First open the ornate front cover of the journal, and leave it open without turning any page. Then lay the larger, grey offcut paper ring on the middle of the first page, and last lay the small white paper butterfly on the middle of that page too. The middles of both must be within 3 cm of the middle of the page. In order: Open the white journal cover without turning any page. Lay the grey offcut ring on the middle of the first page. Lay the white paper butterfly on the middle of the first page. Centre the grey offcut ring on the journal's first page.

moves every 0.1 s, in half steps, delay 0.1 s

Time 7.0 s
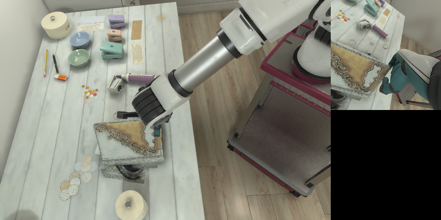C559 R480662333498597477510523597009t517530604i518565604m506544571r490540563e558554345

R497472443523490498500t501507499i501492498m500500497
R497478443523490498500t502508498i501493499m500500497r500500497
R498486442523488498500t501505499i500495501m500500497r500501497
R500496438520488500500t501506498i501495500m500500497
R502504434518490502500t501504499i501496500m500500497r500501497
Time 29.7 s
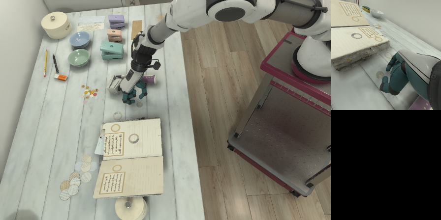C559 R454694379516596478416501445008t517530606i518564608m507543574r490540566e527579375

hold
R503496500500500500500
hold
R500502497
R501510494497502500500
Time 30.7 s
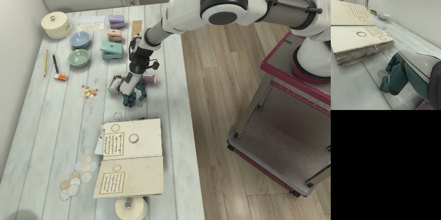C559 R454698378518596476420500440008t517530606i518564608m507543574r490540566e525582377

R504500499
hold
Rt500499501i499500500
hold
hold
Rt500504501i500495501
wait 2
R503498500t500503500i501495500
Ri501494500
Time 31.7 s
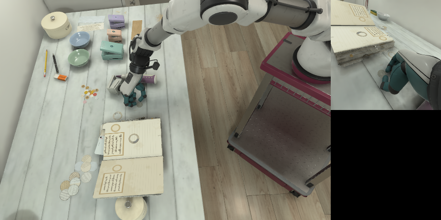C559 R454698378518596476420500440003t517533606i518560608m507543574r490540566e525582377

Rt500498500
Rt500496500i500495500
Rt500500499i500499499
Rm500500499r500500499
Rt500502500m500500498r500500498
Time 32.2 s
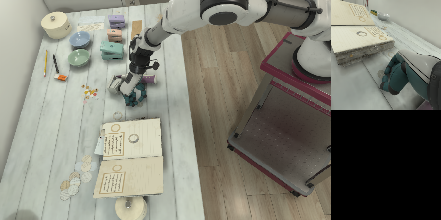C559 R454698378518596476420500440001t518532606i519553608m507543574r490540566e525582377

R502498499
hold
Rt500501500i500499500m500500499
hold
hold
hold
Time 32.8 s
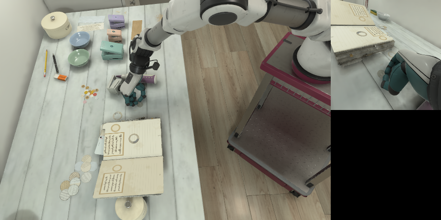C559 R454698378518596476420500440000t518535605i519553607m507543572r490540564e525583377

hold
hold
hold
hold
R503496500
hold
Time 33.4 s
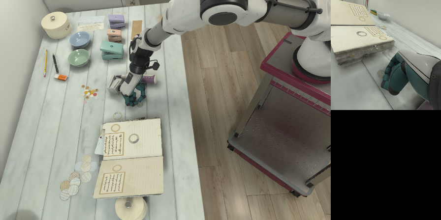C559 R454698378518596476420500440000t518535605i519553607m507543571r490540564e525583377

hold
hold
R503494500
hold
R502492499
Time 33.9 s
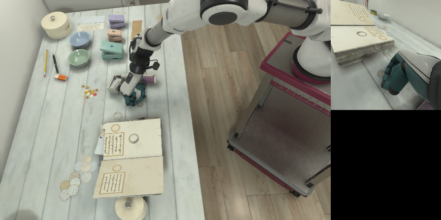C559 R454698378518596476420500440000t518536605i519553607m507543571r490540564e525582377

R502488499
R503484500t500505501i500498501m499500503r500500502
R503486500
hold
Rt500504500m500501501
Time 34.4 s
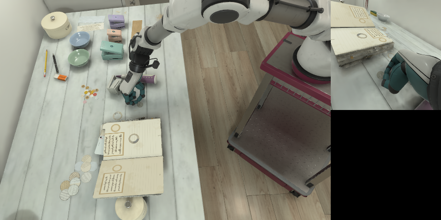C559 R454696378518596476420500440000t518539607i519552609m506543574r490540565e525581376

Rt500501499i501498498m500501500
R503496500503514500500t500498499i500500499
R506494501507532503500t500492500i499508500
R508492501510544503500t500489501i498514500
R510494503511548502500t500488501i498515500
R507494503511546502500t500492500
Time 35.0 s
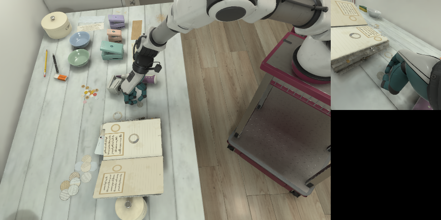C559 R455695378512597477410501457003t517533607i518559608m506544574r490540566e529576373

R506494501511546502500
R507494500511548502500
R510494500511546502500e526492440
R507494500512546504500
R507494500512546504500
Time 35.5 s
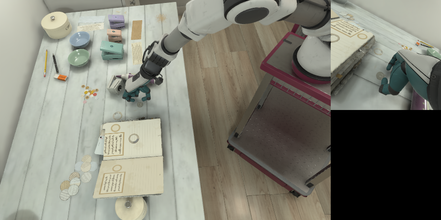C559 R456695379502599483400502500015t518526607i517568608m506544574r490540566e535570361

R506494501508532501500
R502496499504514502500
hold
R503496498
hold
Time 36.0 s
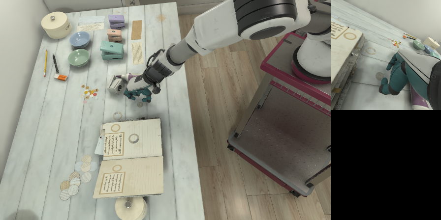C559 R456695380497599489403500523015t518526607i517569608m506544574r490540566e539571351

R503500500500496500500
R501508502497494500500
R503510500496494501500
R502510499
R503506500
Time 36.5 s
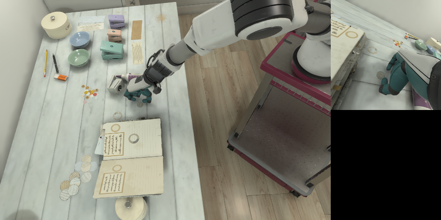C559 R456696379498599487402500520015t518526607i517569608m506544574r490540566e538572352

R503504500
R502502499
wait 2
R503500500
Rt499500500
R501498502i500499500
hold
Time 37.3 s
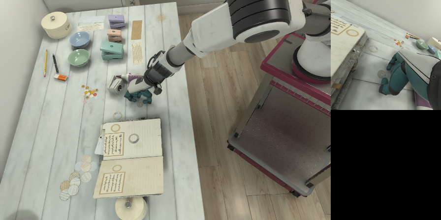C559 R456698379498599487402500519015t517526606i517568608m506544574r490540566e537574352

Rt500505500i500495500
hold
Ri501495500
hold
hold
Rt500501500
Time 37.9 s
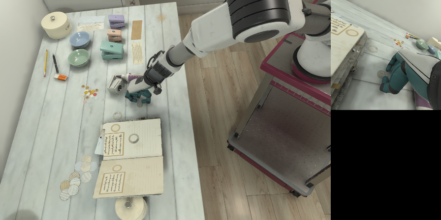C559 R456698379498599487402500519008t517530606i518563608m506544574r490540566e537574352

R503496500t500498500
Ri500499500m500500499r500500499
R503498500t500499500i500498500m500500498r500500498
hold
hold
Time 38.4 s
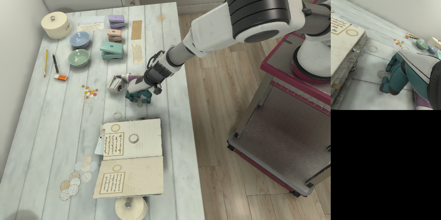C559 R456698379497599487402500520008t517529606i518562607m506544573r490540565e537574352

hold
hold
hold
Rm500500499
hold
hold
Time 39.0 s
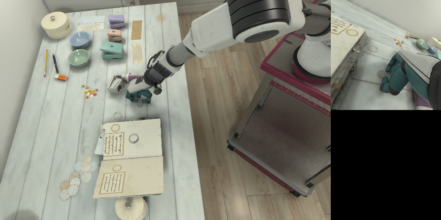C559 R456698379498599487402500520007t517530606i518561607m506544571r490540564e537574352

hold
R503494500
R502490499500498500500
R502490496503482500500
R501490494503464500500t500502500i499501500m500500503r500500502
R503490493503456500500t501501500i500500499m500500502r500500501
R501490492503454500500t501502500i500501500m500500503r500500502e488500528
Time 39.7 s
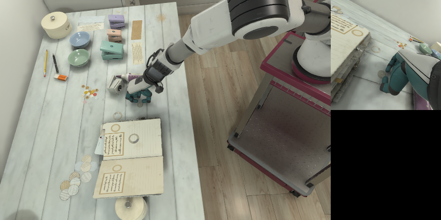C559 R456697379499599488400500507007t517530606i518561608m506543571r490540564e537573354

R503490490503454500500t500502500e487504524
R503490493502458499500e489504523
R502492496500474500500e492504516
R503496498500490500500
hold
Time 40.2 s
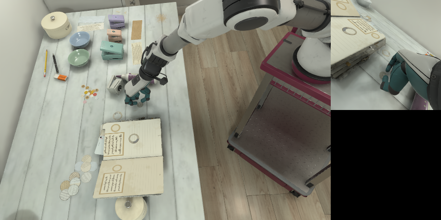C559 R457695377503600491405500470005t517533606i518562608m506543574r490540566e534573360

hold
hold
R501498502498498501500
R501502502
R501504502
R502504499
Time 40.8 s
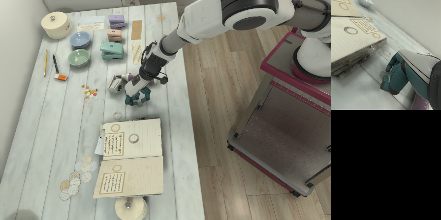C559 R456696377503600491405500468005t517533606i518562608m506543574r490540566e534573361

R502502499
R502502499
hold
R503498500
hold
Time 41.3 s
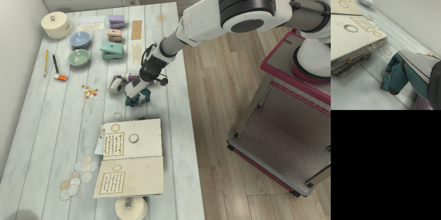C559 R456698377503600491405500469005t517533606i518562608m506543574r490540566e533575361

hold
hold
hold
Rt500499501
hold
